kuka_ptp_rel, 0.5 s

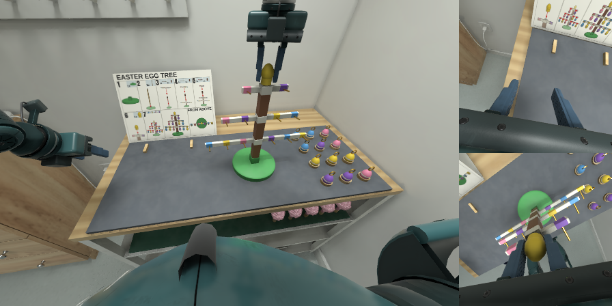R joints 135 24 -121 72 131 -95 56, 505 -164 1209, 0 0 -100, -30 -95 0, 30. L joints 71 78 -66 122 65 -71 45, 478 339 1026, 57 0 -82, -1 -100 0, 56. Torso joints 408. Base. Camera 110 -11 1340, 71 -10 -70, -14 -99 0

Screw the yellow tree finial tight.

R: PTP_REL {A1 0.68, A2 -0.53, A3 -1.17, A4 -0.08, A5 0.81, A6 0.29, A7 58.00}
R: GRIP(0.3)
L: PTP_REL {A1 -0.07, A2 0.12, A3 -0.02, A4 0.05, A5 -0.01, A6 0.14, A7 -0.01}
